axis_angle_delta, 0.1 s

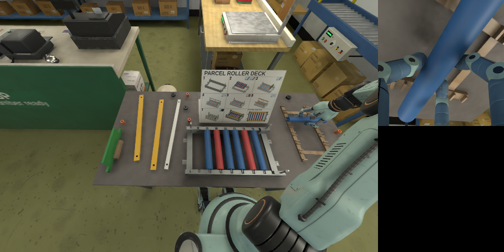R 445 -447 45, 20 -1 -98, 98 -3 20, 36, tips 0 -28 147, 21 14 146, -21 14 146. Base. Head 1 60. Camera 40 211 645, 50 1 -87, 2 -100 0

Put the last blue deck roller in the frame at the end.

position: -0.8 2.2 3.3; rotation: 0.56 0.68 0.48 0.1; gripper: 2.2; thumb: 0.0 0.5 -0.2; index: -0.3 -0.3 -0.1; middle: 0.3 -0.3 -0.1
head: -0.2 0.0
